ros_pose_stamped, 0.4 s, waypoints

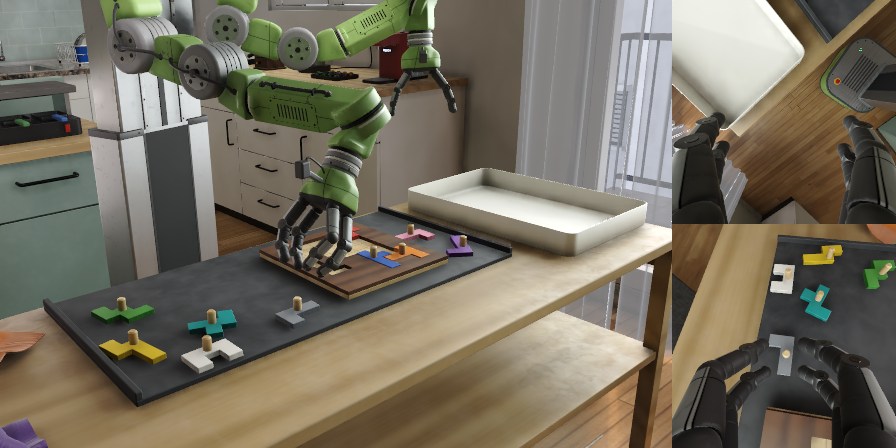R 579 -302 95, -6 -57 -82, -99 11 0, 32, tips 18 -24 147, 18 24 147, -18 24 147, -18 -24 147. L 401 408 216, 9 -7 -99, -85 -52 -4, 126, tips 18 74 147, 18 -74 147, -18 -74 147, -18 74 147. Base. Camera 1186 -1064 484, -55 77 -32, 82 58 -2
right_pose: {position: {x: 0.5790, y: -0.3022, z: 0.0952}, orientation: {x: 0.637, y: -0.711, z: 0.200, w: 0.222}}
right_gripper: {position: 0.0316}
right_thumb: {thumb_x: 0.0184, thumb_y: -0.0240, thumb_z: 0.1470}
right_index: {index_x: 0.0184, index_y: 0.0236, index_z: 0.1469}
right_middle: {middle_x: -0.0184, middle_y: 0.0239, middle_z: 0.1468}
right_ring: {ring_x: -0.0184, ring_y: -0.0238, ring_z: 0.1466}
left_pose: {position: {x: 0.4006, y: 0.4078, z: 0.2158}, orientation: {x: 0.870, y: -0.489, z: 0.060, w: 0.009}}
left_gripper: {position: 0.1261}
left_thumb: {thumb_x: 0.0184, thumb_y: 0.0740, thumb_z: 0.1466}
left_index: {index_x: 0.0184, index_y: -0.0741, index_z: 0.1465}
left_middle: {middle_x: -0.0184, middle_y: -0.0741, middle_z: 0.1465}
left_ring: {ring_x: -0.0184, ring_y: 0.0741, ring_z: 0.1465}
base: {forward: 0.0000, left: 0.0000, turn_left: 0.000}

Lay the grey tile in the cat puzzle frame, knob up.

right_pose: {position: {x: 0.5758, y: -0.3289, z: 0.0772}, orientation: {x: 0.604, y: -0.738, z: 0.191, w: 0.233}}
right_gripper: {position: 0.0319}
right_thumb: {thumb_x: 0.0184, thumb_y: -0.0241, thumb_z: 0.1470}
right_index: {index_x: 0.0184, index_y: 0.0239, index_z: 0.1470}
right_middle: {middle_x: -0.0184, middle_y: 0.0237, middle_z: 0.1472}
right_ring: {ring_x: -0.0184, ring_y: -0.0241, ring_z: 0.1467}
left_pose: {position: {x: 0.4005, y: 0.4077, z: 0.2159}, orientation: {x: 0.870, y: -0.489, z: 0.059, w: 0.009}}
base: {forward: -0.0004, left: -0.0001, turn_left: 0.000}
